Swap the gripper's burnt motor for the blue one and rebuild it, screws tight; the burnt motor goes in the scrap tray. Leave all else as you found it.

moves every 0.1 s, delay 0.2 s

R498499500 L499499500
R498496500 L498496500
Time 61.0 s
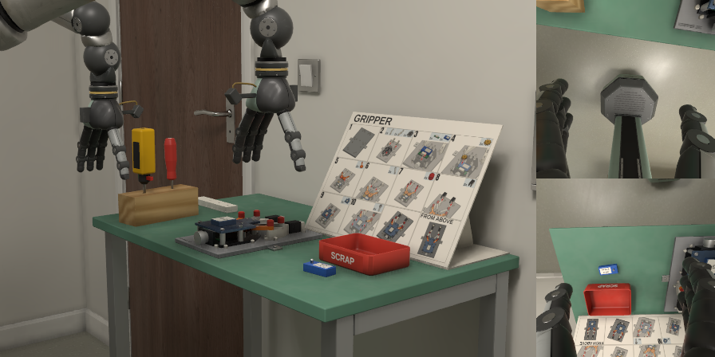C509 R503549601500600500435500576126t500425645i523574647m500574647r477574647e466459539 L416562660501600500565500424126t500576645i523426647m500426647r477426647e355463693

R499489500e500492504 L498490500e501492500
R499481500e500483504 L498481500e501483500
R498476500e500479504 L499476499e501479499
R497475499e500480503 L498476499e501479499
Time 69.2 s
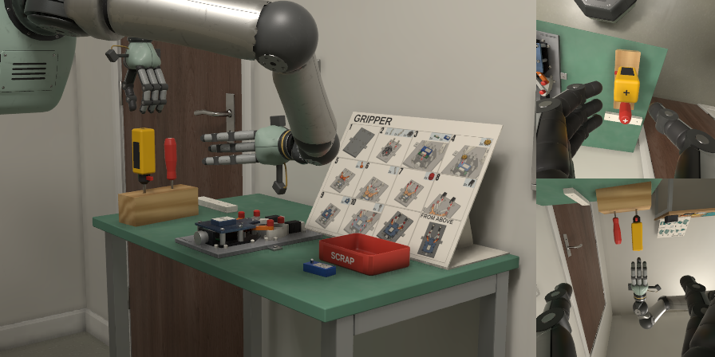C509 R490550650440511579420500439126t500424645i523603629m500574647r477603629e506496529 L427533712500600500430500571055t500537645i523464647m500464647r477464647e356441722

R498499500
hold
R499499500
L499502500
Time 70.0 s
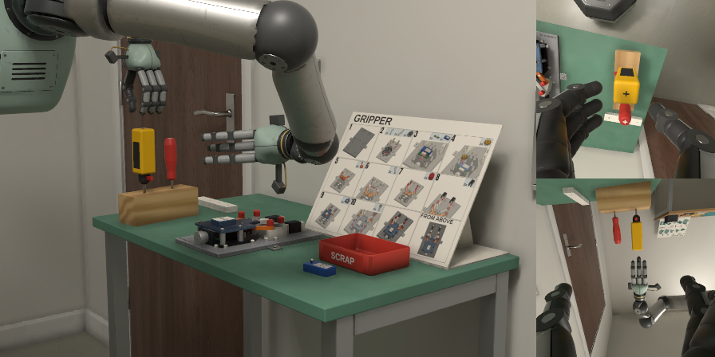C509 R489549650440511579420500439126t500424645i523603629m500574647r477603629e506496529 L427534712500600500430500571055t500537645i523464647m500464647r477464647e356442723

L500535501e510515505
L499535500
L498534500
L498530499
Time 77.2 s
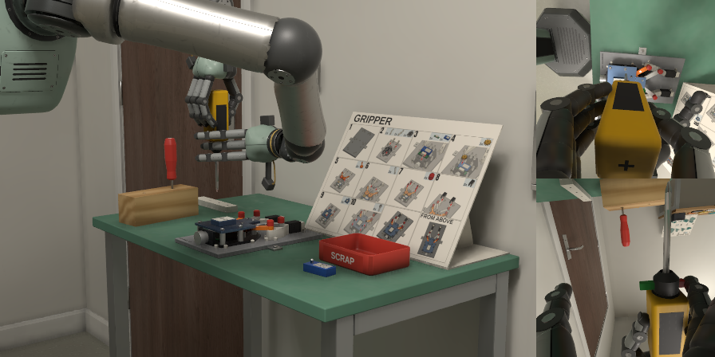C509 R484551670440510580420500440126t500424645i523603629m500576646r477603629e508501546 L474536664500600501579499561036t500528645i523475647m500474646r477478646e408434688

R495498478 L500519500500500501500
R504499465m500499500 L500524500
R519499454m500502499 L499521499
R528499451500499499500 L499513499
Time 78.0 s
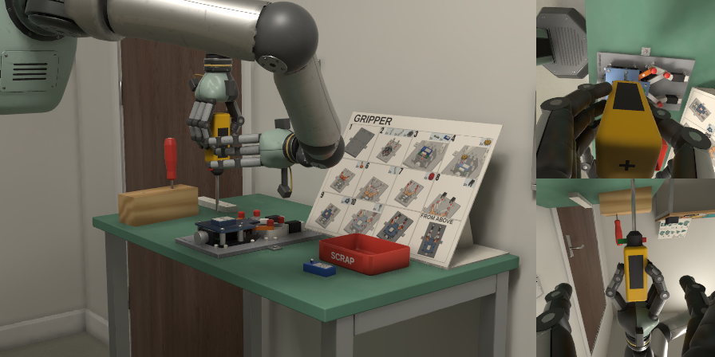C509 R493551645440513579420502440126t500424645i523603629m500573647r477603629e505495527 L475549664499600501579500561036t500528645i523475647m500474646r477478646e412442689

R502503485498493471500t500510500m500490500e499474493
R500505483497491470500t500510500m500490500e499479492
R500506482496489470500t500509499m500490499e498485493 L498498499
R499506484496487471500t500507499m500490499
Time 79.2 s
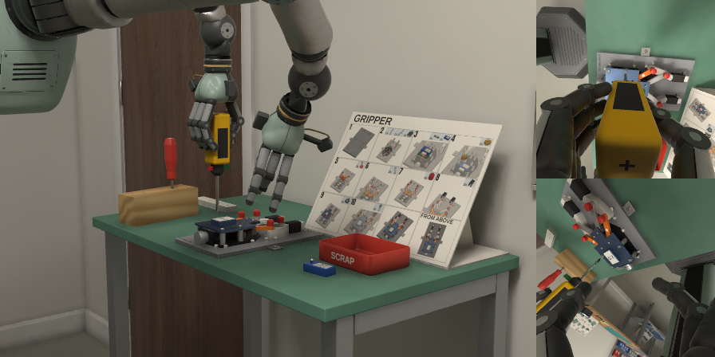C509 R498560622465582545502549413070t500450645i523603629m500538647r477603629e504472522 L475549664499600501579500561036t500528645i523475647m500474646r477478646e412442689

R499506487489478481500t500509500m500495500
R498506486488478483500t500509500
R498506486487477484500t500510500
R498507487487478486500t500504500
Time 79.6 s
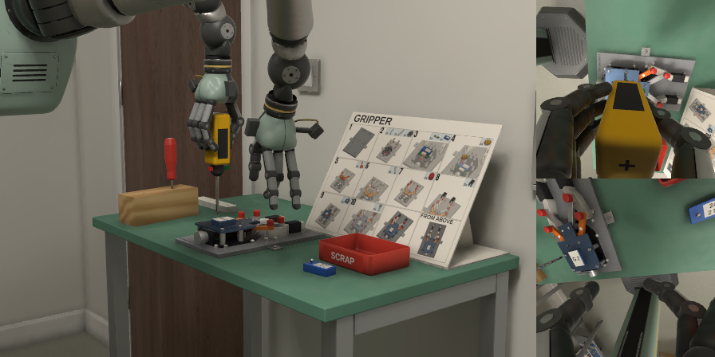C509 R499564616481595524543530415051t500460645i523603629m500528647r477603629e506467530 L475549664499600501579500561036t500528645i523475647m500474646r477478646e412442689

R498505491490483490500t500507498i500498502m500488497r500498502
R498503493493489494500t500502499i500500501m500499500r500500501
R498501496496495497500t500505500
R498499499t500506499i500499501m500495499r500499501
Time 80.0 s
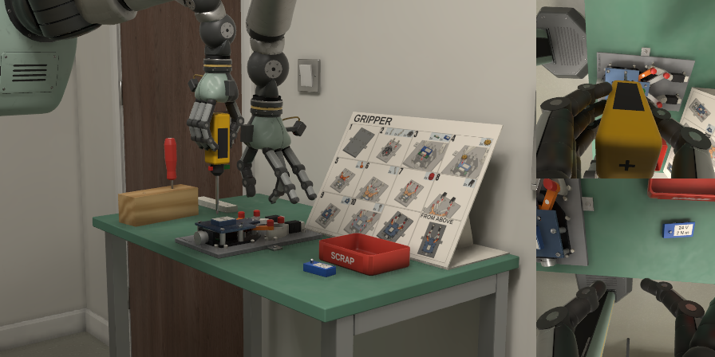C509 R499567610497600503572504430038t500468645i523602629m500524646r477602629e508462542 L475549664499600501579500561036t500528645i523475647m500474646r477478646e412442689

Rt500513497i500496503m500483494r500496503
Rt500501501i500501499m500503501r500501499
Rt500498501i500504496r500504496
Ri500503498m500512503r500503498
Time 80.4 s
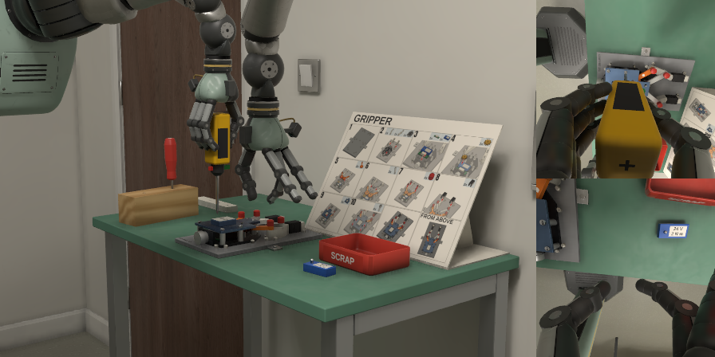C509 R499567609500600500575500434024t500475644i523600632m500516644r477600632e508461545 L475549664499600501579500561036t500528645i523475647m500474646r477478646e412442689

Ri500504496r500504496
L498498501
hold
Ri500501499r500501499
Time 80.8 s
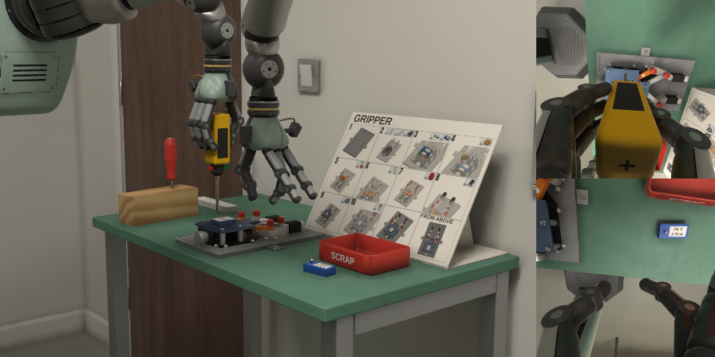C509 R499567609500600500575500434034t500474645i523600631m500525647r477600631e508461545 L475549664499600501579500561036t500528645i523475647m500474646r477478646e412442689

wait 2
L499501500
L499505499
L498508499
L498507500
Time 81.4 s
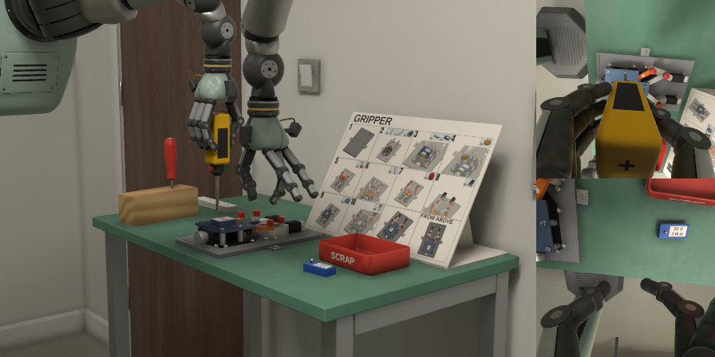C509 R499567609500600500575500434035t500473645i523602629m500526647r477602629e508461545 L475549664499600501579500561036t500528645i523475647m500474646r477478646e412442689

L498505501
L498506501
hold
hold
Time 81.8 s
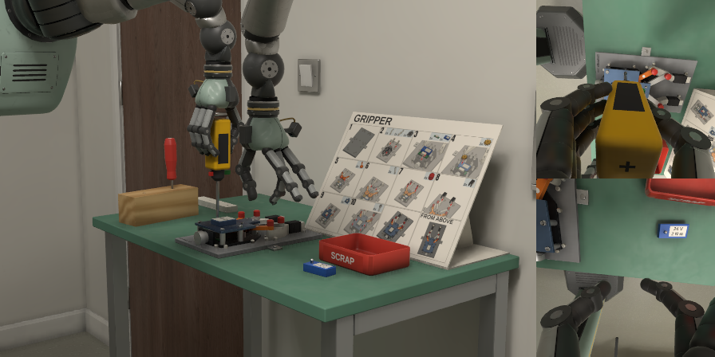C509 R499567609500600500575500434035t500473645i523602629m500526647r477602629e508461545 L475552664499600501579500561036t500528645i523476646m500474646r477478646e413444689

hold
L497506500
hold
hold
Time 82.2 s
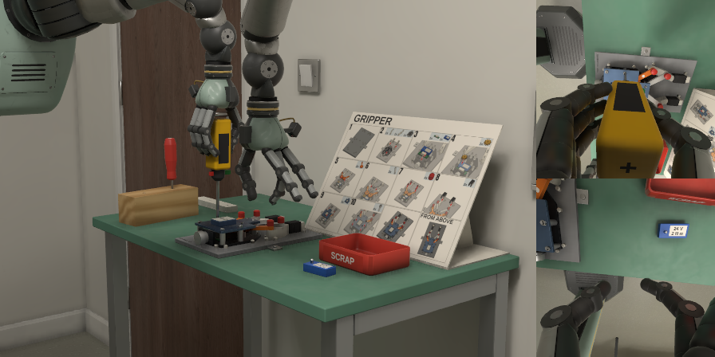C509 R499567609500600500575500433035t500473645i523602629m500526647r477602629e508461545 L475552664500600501579500561036t500528645i523476646m500474646r477478646e413444689

hold
L497506501
hold
L497506501
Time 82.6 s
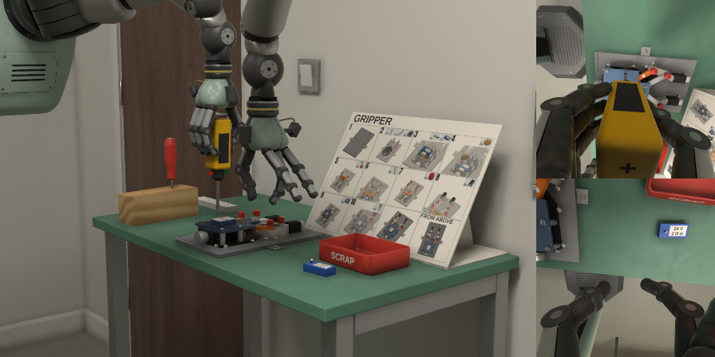C509 R499567609500600500575500434035t500473645i523602629m500526647r477602629e508461545 L475552664500600501579500561036t500528645i523476646m500474646r477478646e413444689

hold
L497505500
hold
hold
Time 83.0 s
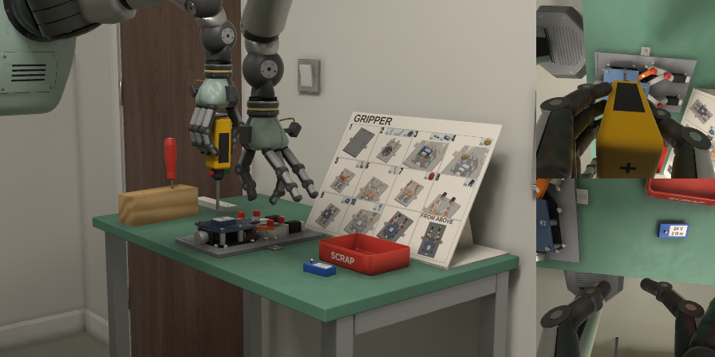C509 R499567609500600500575500434035t500473645i523602629m500526647r477602629e508461545 L475551664500600501579500561036t500528645i523476646m500474646r477478646e413444689

hold
hold
hold
hold
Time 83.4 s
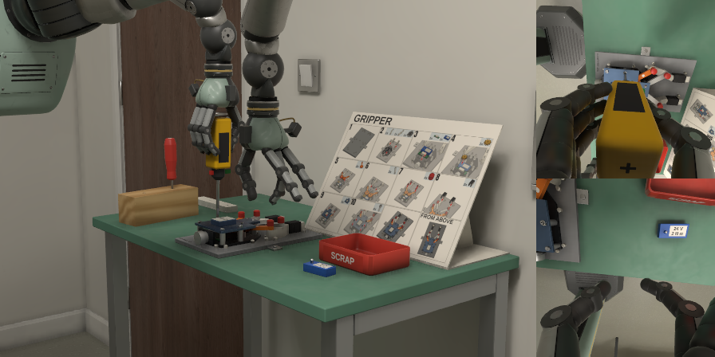C509 R499567609500600500575500434035t500473645i523602629m500526647r477602629e508461545 L475551664500600501579500561036t500528645i523476646m500474646r477478646e413444689

hold
L497506501
hold
L496506501
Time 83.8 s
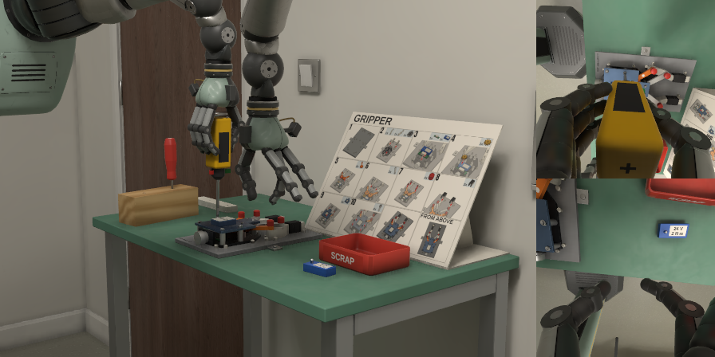C509 R499567609500600500575500434035t500473645i523602629m500526647r477602629e508461545 L475551664500600501579500561036t500528645i523476646m500474646r477478646e413444689

hold
L497506500
hold
L497505500
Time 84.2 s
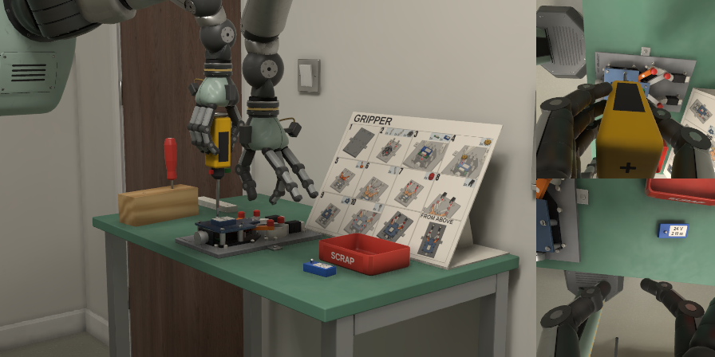C509 R499567609500600500575500434035t500473645i523602629m500526647r477602629e508461545 L475551664500600501579500561036t500528645i523476646m500474646r477478646e413444689

hold
L497506501
hold
hold
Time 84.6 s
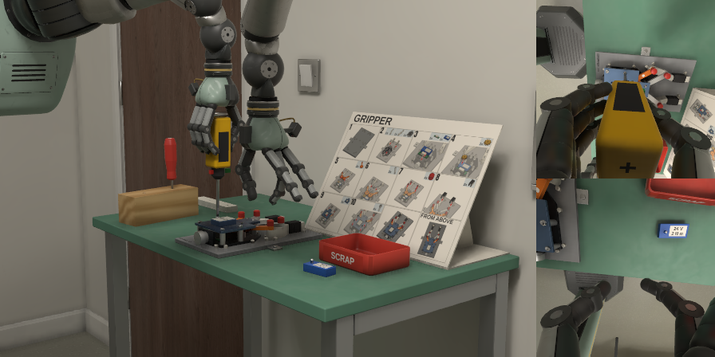C509 R499567609500600500575500434035t500473645i523602629m500526647r477602629e508461545 L475551664500600501579500561036t500528645i523476646m500474646r477478646e413444689

hold
hold
hold
hold
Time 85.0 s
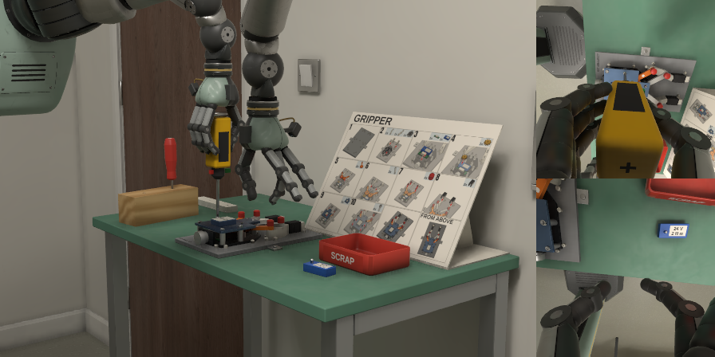C509 R499567609500600500575500434035t500473645i523602629m500526647r477602629e508461545 L475551664500600501579500561036t500528645i523476646m500474646r477478646e413444689

L497505500
L497500500
L497493500
L500485497
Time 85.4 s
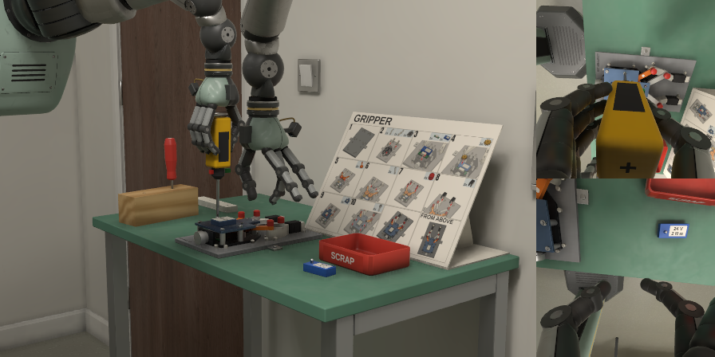C509 R499567609500600500575500434035t500473645i523602629m500526647r477602629e508461545 L475551664500600501579500561036t500528645i523476646m500474646r477478646e413444689

L504480492
L512486480
L520495469
L525501464501501500500
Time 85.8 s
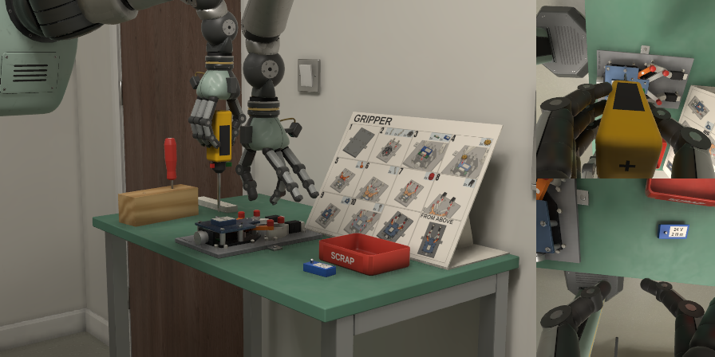C509 R499567609500600500575500434035t500473645i523602629m500526647r477602629e508461545 L476546662499600501579500561036t500528645i523476646m500474646r477478646e413441688

L523503467
L514507480t500473490i500516495r500513497
L504509493
L498506500
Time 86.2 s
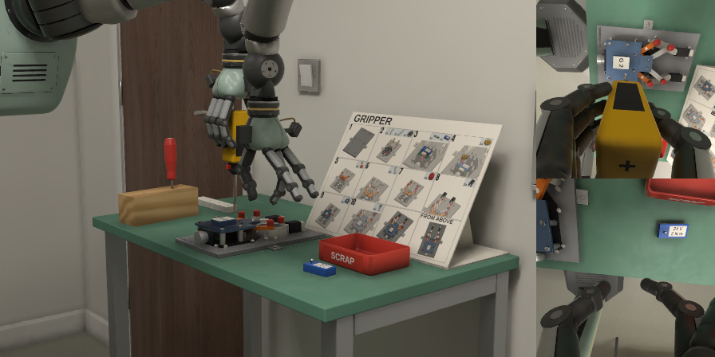C509 R499567609500600500575500434035t500473645i523602629m500526647r477602629e508461545 L487546649499600502580500560036t500528645i523476646m500474646r477478646e422445674

hold
hold
L499498499
hold
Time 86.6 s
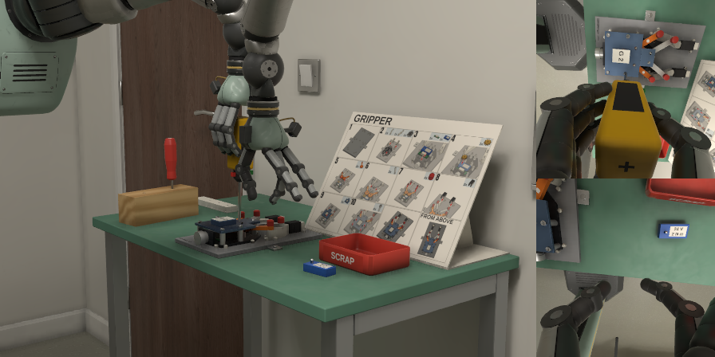C509 R499567609500600500575500434035t500473645i523602629m500526647r477602629e508461545 L488549647499600501580500560036t500528645i523476646m500474646r477478647e423447673

hold
L498501501
L498505501499500499500
L498507500498500499500
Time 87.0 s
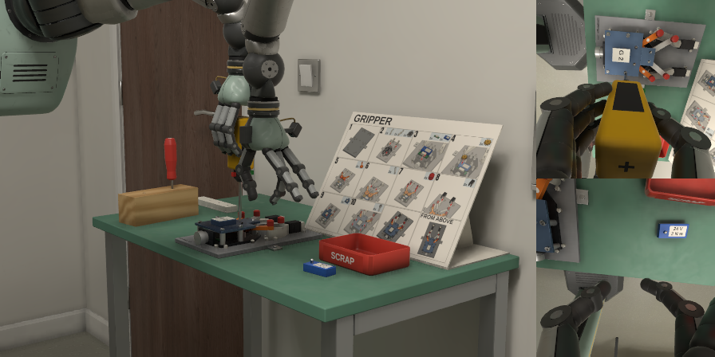C509 R499567609500600500575500433035t500473645i523602629m500526647r477602629e508461545 L488549646499600502580500560036t500528645i523476646m500474646r477478647e423447673

L498506500
L497506499
hold
L498506500
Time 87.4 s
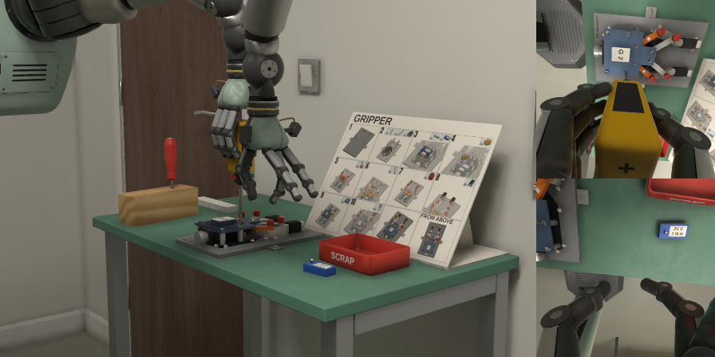C509 R499567609500600500575500434035t500473645i523602629m500526647r477602629e508461545 L488551647500600500580500561036t500528645i523476646m500474646r477478647e423448674

hold
L498505500
hold
hold
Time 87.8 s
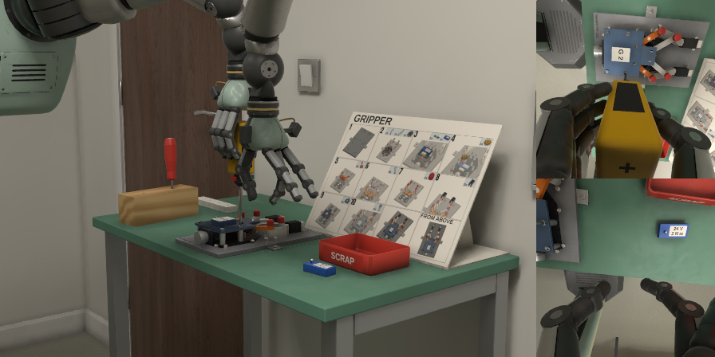C509 R499567609500600500575500433035t500473645i523602629m500526647r477602629e508461545 L488552647500600500580500560036t500528645i523476646m500474646r477478647e424449674

hold
hold
L497505500
Lr500514495
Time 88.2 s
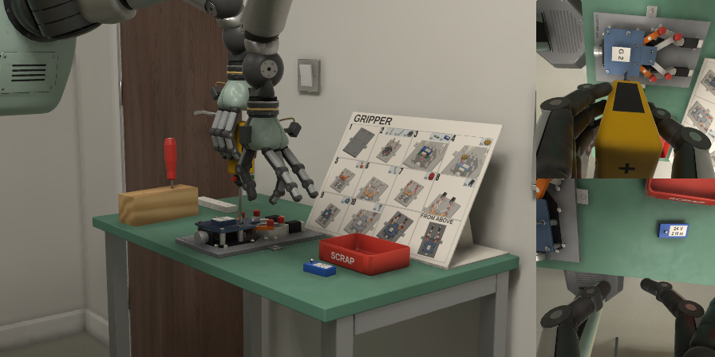C509 R499567609500600500575500434035t500473645i523602629m500526647r477602629e508461545 L488552647500600500580500560036t500528645i523476646m500474646r477478647e424449674

hold
hold
hold
hold
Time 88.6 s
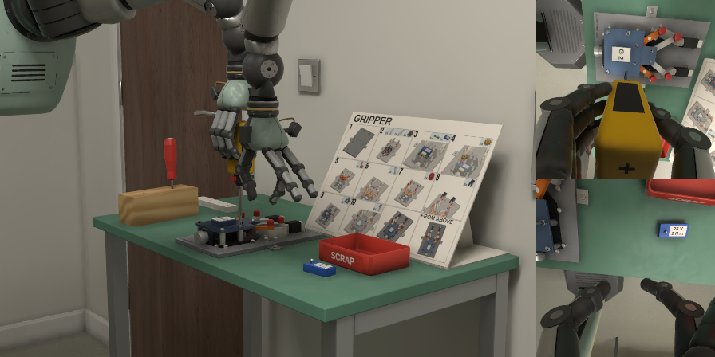C509 R499567609500600500575500434035t500473645i523602629m500526647r477602629e508461545 L488552647500600500580500561036t500528645i523476646m500474646r477478646e424449674

hold
L498505500
hold
hold
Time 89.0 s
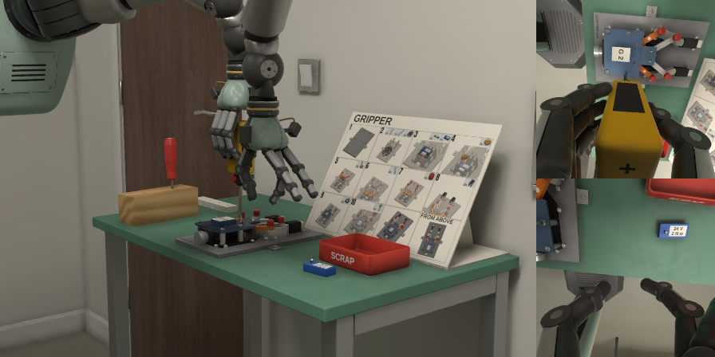C509 R499567609500600500575500434035t500473645i523602629m500526647r477602629e508461545 L488551647500600500580500561036t500528645i523476646m500474646r477478646e424449674

hold
hold
L497505500
hold
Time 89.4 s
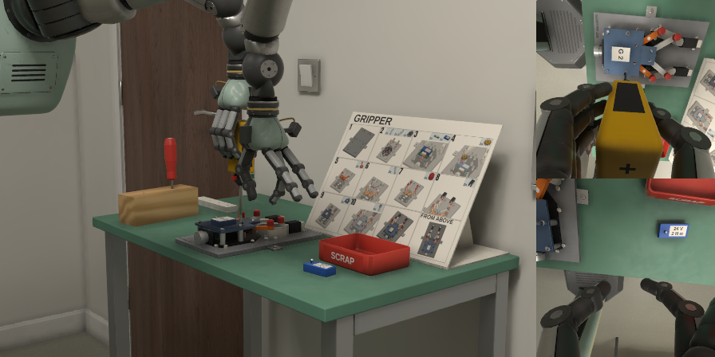C509 R499567609500600500575500434035t500473645i523602629m500526647r477602629e508461545 L488551647500600500580500561036t500528645i523476646m500474646r477478646e424449674

hold
hold
hold
hold
